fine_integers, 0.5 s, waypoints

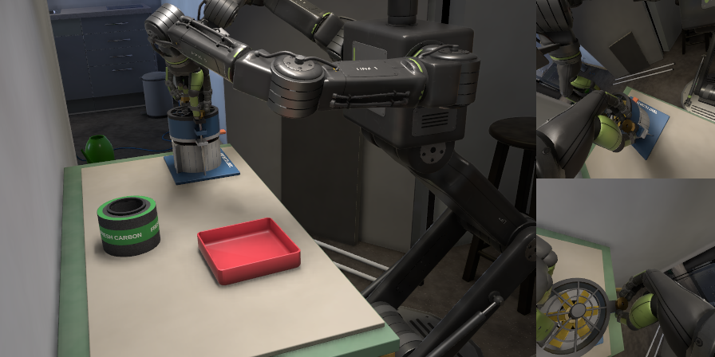R 479 -232 172, 0 0 -100, 84 -55 0, 24, tips 15 27 124, 24 66 125, 6 65 125, -10 40 66, -21 39 59. L 473 -72 172, -1 -1 -100, 47 88 -1, 25, tips 15 -27 124, 24 -67 126, 7 -66 125, -10 -40 66, -21 -39 59. Base. Camera 672 1103 486, -26 -89 -38, -95 30 -4
47855,-23208,17201,-27641,-14907,77,2354,1506,2690,12444,2368,6563,12544,621,6526,12531,-1025,3998,6568,-2133,3875,5934,47340,-7170,17215,-7544,-30460,136,2451,1486,-2693,12420,2354,-6692,12568,651,-6596,12525,-960,-3993,6581,-2144,-3938,5901,0,0,0

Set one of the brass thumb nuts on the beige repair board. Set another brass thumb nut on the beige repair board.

47860,-23215,17212,-22884,-21444,98,444,1616,4290,12049,2276,5852,12332,620,5852,12260,-1026,3998,6268,-2034,3875,5635,47394,-7247,17238,402,-31392,100,579,1577,-3235,12326,2355,-6239,12465,648,-6320,12438,-961,-3994,6295,-2055,-3934,5665,-26,41,-1
